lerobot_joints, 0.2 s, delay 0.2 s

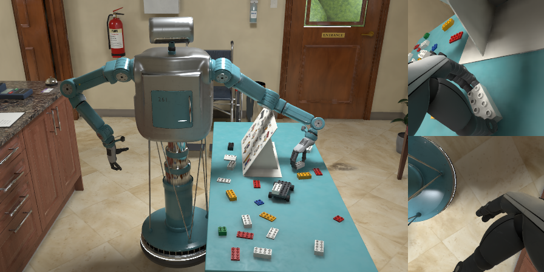R joints -22 73 -53 118 -141 46 -96, -3 -303 698, -73 41 -55, 45 -33 -83, 96, tips 15 -12 123, 21 106 124, 4 106 125. L joints -24 48 48 40 91 -90 -126, 101 641 742, 0 0 -100, -66 75 0, 58, tips 15 -11 124, 21 -84 125, 4 -85 125. Torso joints 318. Base. Camera 1968 237 1707, -91 -4 -40, -4 100 0
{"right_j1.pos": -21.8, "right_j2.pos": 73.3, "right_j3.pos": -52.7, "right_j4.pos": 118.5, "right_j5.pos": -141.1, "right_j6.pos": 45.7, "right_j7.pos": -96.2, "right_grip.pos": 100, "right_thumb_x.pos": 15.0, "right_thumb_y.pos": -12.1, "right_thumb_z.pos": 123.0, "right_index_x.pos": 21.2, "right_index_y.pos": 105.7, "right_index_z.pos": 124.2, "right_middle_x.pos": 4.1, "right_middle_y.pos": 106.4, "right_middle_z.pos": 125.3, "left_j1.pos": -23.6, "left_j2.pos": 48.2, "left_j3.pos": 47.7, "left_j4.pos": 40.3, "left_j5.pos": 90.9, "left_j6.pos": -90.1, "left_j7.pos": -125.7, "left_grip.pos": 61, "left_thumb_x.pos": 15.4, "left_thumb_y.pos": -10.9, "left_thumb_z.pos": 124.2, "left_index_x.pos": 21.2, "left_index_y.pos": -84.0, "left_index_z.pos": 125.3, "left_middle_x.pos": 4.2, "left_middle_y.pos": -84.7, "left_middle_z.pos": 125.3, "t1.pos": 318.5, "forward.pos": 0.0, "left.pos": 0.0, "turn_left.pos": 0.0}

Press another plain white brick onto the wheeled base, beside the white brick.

{"right_j1.pos": -21.8, "right_j2.pos": 73.3, "right_j3.pos": -52.7, "right_j4.pos": 118.5, "right_j5.pos": -141.0, "right_j6.pos": 45.7, "right_j7.pos": -96.2, "right_grip.pos": 100, "right_thumb_x.pos": 15.0, "right_thumb_y.pos": -12.0, "right_thumb_z.pos": 123.1, "right_index_x.pos": 21.2, "right_index_y.pos": 105.6, "right_index_z.pos": 124.3, "right_middle_x.pos": 4.0, "right_middle_y.pos": 106.3, "right_middle_z.pos": 125.3, "left_j1.pos": -36.2, "left_j2.pos": 45.8, "left_j3.pos": 59.6, "left_j4.pos": 60.0, "left_j5.pos": 94.6, "left_j6.pos": -94.4, "left_j7.pos": -111.7, "left_grip.pos": 44, "left_thumb_x.pos": 18.4, "left_thumb_y.pos": -49.8, "left_thumb_z.pos": 114.2, "left_index_x.pos": 20.2, "left_index_y.pos": -58.5, "left_index_z.pos": 120.8, "left_middle_x.pos": 4.2, "left_middle_y.pos": -69.6, "left_middle_z.pos": 122.3, "t1.pos": 318.5, "forward.pos": 0.2, "left.pos": 0.0, "turn_left.pos": 0.0}
